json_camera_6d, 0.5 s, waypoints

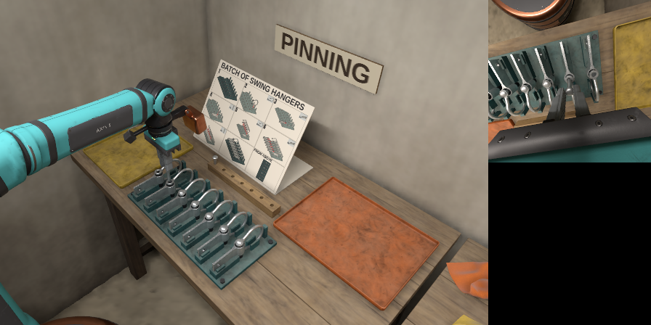R -226 5 1136, 0 75 66, -69 -48 54, 16. Base. Camera 900, 0 -75 -66
{"arm": {"position": [-0.226, 0.005, 1.136], "rotation": [-0.721, 0.456, -0.522, -0.693, -0.477, 0.541], "gripper": 0.016}, "base": [0.000, 0.000, 0.000]}

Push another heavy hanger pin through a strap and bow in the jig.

{"arm": {"position": [-0.226, 0.025, 1.153], "rotation": [-0.721, 0.464, -0.515, -0.693, -0.493, 0.526], "gripper": 0.000}, "base": [0.000, 0.000, 0.000]}
